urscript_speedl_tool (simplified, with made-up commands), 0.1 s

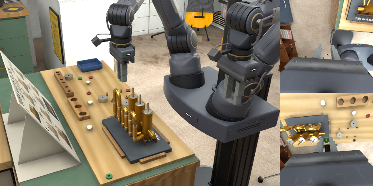R -59 527 1075, 0 100 1, -44 0 90, 19. L 259 459 815, 0 100 0, -44 0 90, 30. Base. Camera 1583, 0 48 88, 100 -1 0

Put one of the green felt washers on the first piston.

right: speedl(in_tool([-0.029, -0.233, -0.035, 0.00, 0.00, 0.00]), a=5)
right: rq_move(219)
left: speedl(in_tool([0.000, 0.000, 0.000, 0.00, 0.00, 0.00]), a=5)
left: rq_move(186)
set_base([0.000, 0.000, 0.00])
